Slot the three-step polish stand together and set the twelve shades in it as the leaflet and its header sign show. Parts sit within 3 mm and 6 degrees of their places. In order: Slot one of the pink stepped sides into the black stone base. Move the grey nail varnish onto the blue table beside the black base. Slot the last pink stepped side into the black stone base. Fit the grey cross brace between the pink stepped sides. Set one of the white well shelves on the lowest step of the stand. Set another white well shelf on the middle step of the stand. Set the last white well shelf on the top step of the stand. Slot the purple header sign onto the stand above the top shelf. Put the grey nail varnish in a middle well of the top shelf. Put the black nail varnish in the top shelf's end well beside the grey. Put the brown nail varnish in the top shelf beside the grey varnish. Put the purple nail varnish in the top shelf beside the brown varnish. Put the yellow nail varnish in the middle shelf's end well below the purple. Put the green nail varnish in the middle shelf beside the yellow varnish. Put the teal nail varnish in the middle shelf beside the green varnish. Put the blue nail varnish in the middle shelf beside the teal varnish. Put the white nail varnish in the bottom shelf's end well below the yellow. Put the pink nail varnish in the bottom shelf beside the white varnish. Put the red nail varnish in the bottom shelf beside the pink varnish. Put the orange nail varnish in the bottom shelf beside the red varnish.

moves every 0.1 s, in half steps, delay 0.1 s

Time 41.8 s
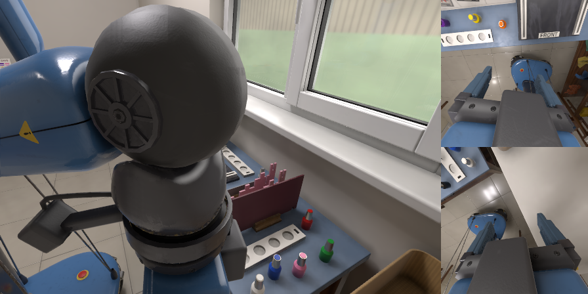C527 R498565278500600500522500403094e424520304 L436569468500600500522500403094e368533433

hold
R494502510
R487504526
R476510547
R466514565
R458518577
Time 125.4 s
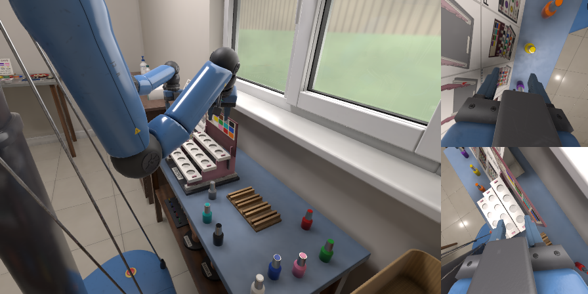C527 R504571432498584554600501502043e461557344 L450602532507599488412500453064e416549465

R494584438496528501500
R495586442496526501500
R496588446496524499500
R496588448496524499500
R495586452498522499500
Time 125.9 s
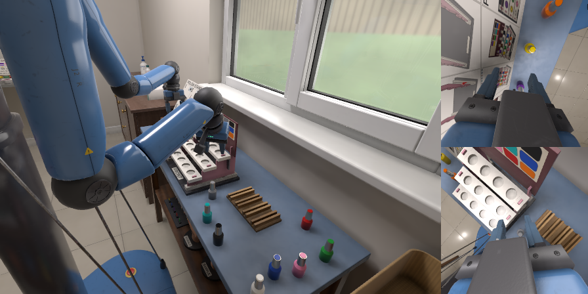C527 R503595416511586550597501477043e446558326 L450602532507599488412500453064e416549465

R494578458498520499500
R496560466498514500500
R499540478498510500500
R500520490
hold
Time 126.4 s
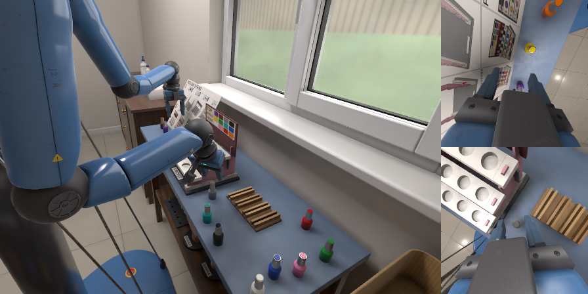C527 R502610409517587547594500465043e441557320 L450602532507599488412500453064e416549465

hold
hold
R500512500
R500526500
R500536500
R500540500
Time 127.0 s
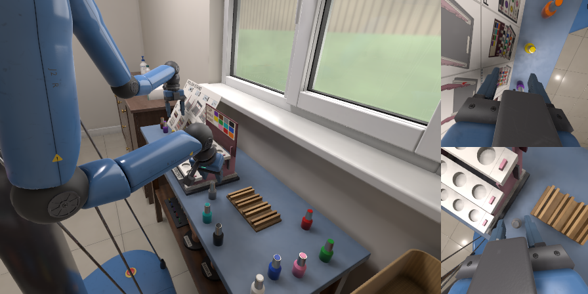C527 R502614409517587547594500466043e441557320 L450602532507599488412500453064e416549465

R498534499
R500524498500500500460
R500514500500500498460
R500506500500500498460
hold
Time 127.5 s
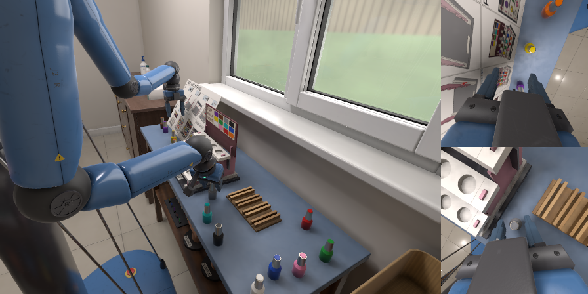C527 R502621409517587546594500466043e441557321 L450602532507599488412500453064e416549465

hold
R500498500500500502470
hold
hold
R500500500
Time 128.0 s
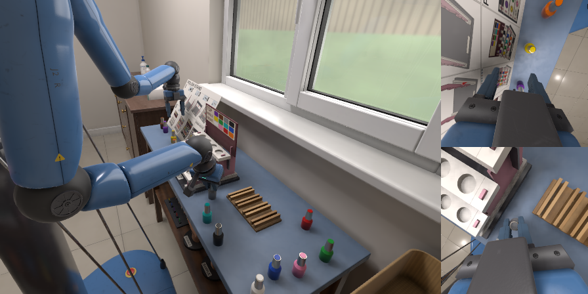C527 R502621409517587547594500466018e441557321 L450602532507599488412500453064e416549465

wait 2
R500480500
R500458500
R500436500
R499420502
R498408509500502500500
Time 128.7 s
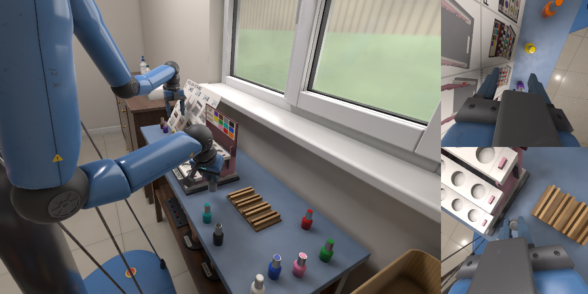C527 R502608409517587547594500466018e441557320 L450602532507599488412500453064e416549465

R500406518500504500500
R500412537500506500500
R499424558500506500500
R499446576500510500500
R498466589500512500500
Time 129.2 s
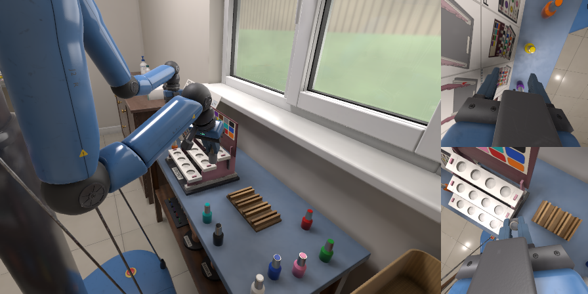C527 R502586421520587545591500459018e450558330 L450602532507599488412500453064e416549465

R497486595500512500500
R497496595502512500500
R499504591502514500500
R498510581502514500500
R498512560500510500500
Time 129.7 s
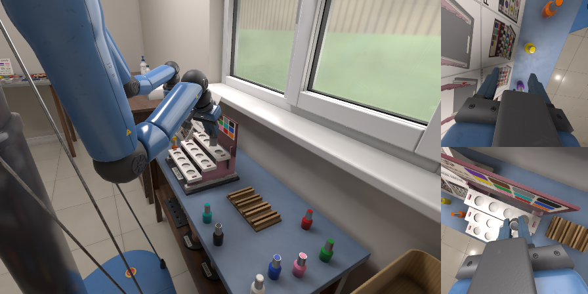C527 R502586446526587543585500448018e458556349 L450602532507599488412500453064e416549465

R499510539
R498504519
hold
hold
hold
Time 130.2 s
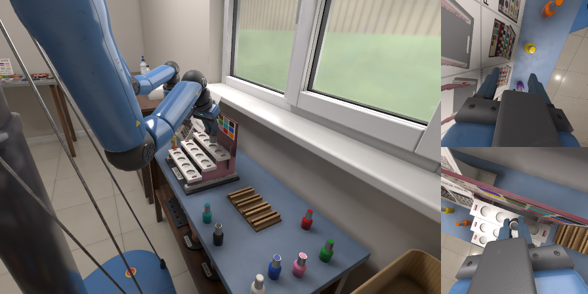C527 R501587452527587542585500447018e459555354 L450602532507599488412500453064e416549465

hold
hold
R500512500
R502522500
R501526498
R500524498500500500517
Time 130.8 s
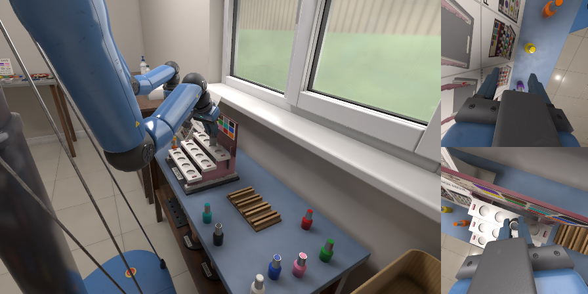C527 R502590452527587542585500447018e459556353 L450602532507599488412500453064e416549465

R500516500
R500506500
hold
hold
hold
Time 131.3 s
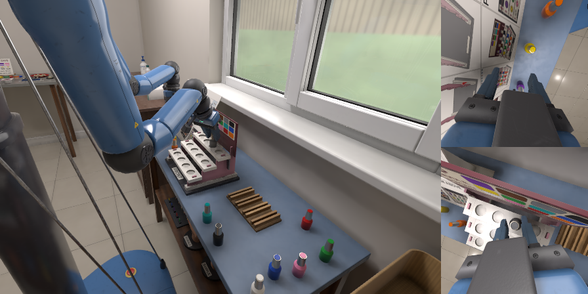C527 R502593451527587542585500447035e459556353 L450602532507599488412500453064e416549465

hold
hold
R500480500
R499458496500500500508
R500440484500502500500
R502434465499506502500
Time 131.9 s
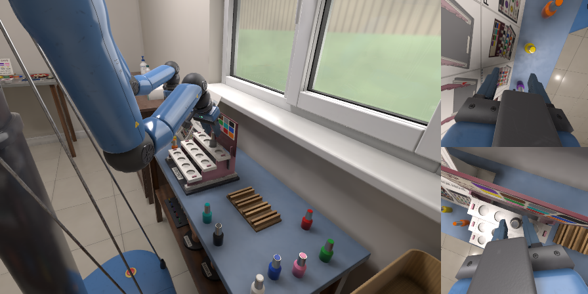C527 R501585450527587542584500446035e459556353 L450602532507599488412500453064e416549465

R506450437497508503500
R507474414497510503500
R507498400497514503500
R507514398495514503500
R507526398495514505500
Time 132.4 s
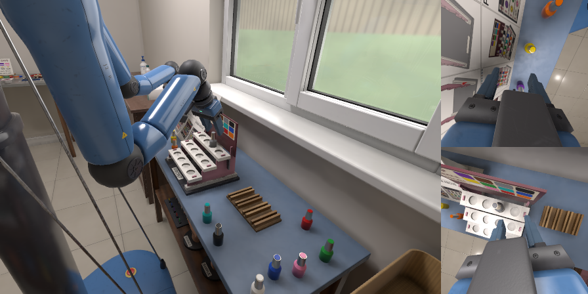C527 R503580427528589536578500438043e455558339 L450602532507599488412500453064e416549465

R507532400495514505500
R508536402497512503500
R506538404497512503500
R506540404495514503500
R506542404495514503500
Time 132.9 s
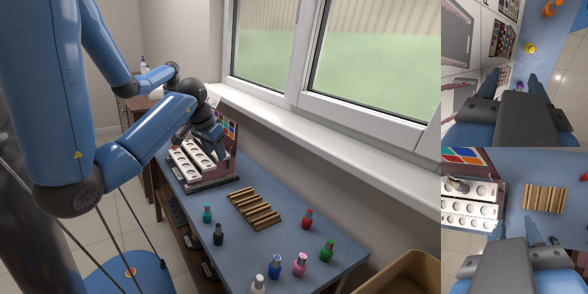C527 R505589400529591529570501428043e443557321 L450602532507599488412500453064e416549465

R507542406497512503500
R507542406497512503500
R507544406495512503500
R507546408495512503500
R506546412495514503500
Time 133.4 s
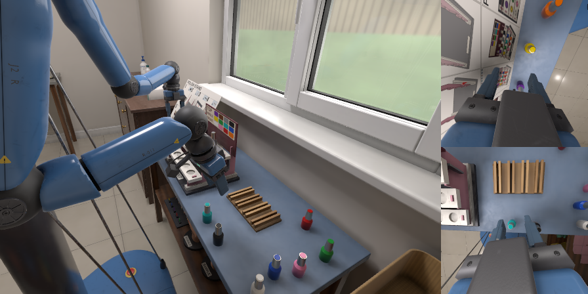C527 R507602374528593523561501421043e426553314 L450602532507599488412500453064e416549465

R504544421495514503500
R503536442
R504524462498504500500
R502512481
hold
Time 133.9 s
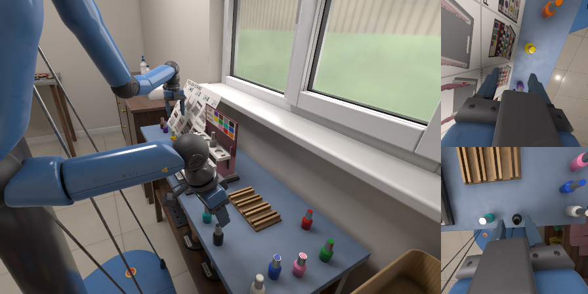C527 R508610360528594519556500417043e418551318 L450602532507599488412500453064e416549465

hold
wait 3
R502498500
hold
hold
hold
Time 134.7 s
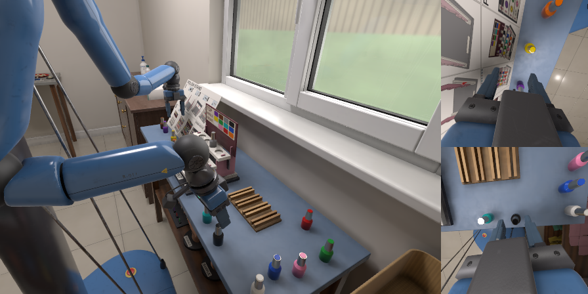C527 R508610360528594519555500417043e418551318 L450602532507599488412500453064e416549465

R500512500
R500526500
R500536500
R500542500
R498536500
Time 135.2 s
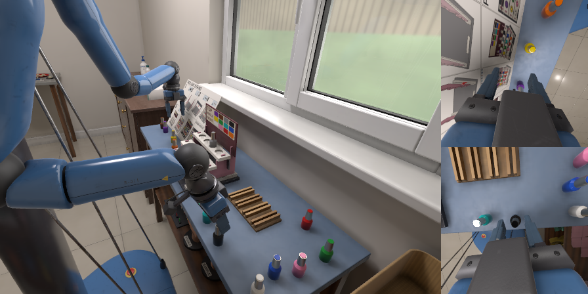C527 R508617360528594519555500417043e419551319 L450602532507599488412500453064e416549465

R498526500500500500460
R500514500500500500460
R500504500500500500460
hold
R500500498500500500467
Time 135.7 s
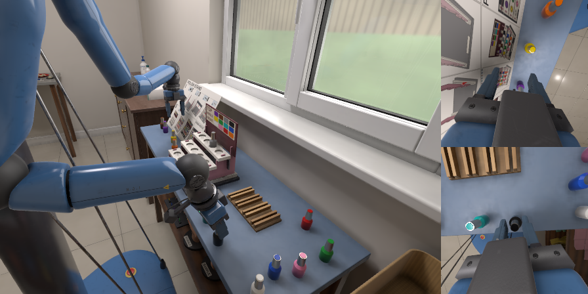C527 R508621360528594519555500417019e419551319 L450602532507599488412500453064e416549465

hold
hold
R500500500
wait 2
R500480500
R499458504
R500436518
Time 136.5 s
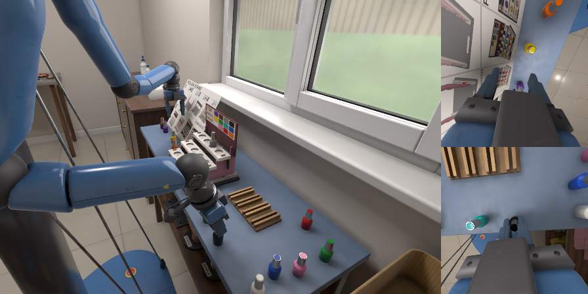C527 R508618360528594519555500417018e419551318 L450602532507599488412500453064e416549465

R500422535
R501422555
R500432570
R501442582
R500448588
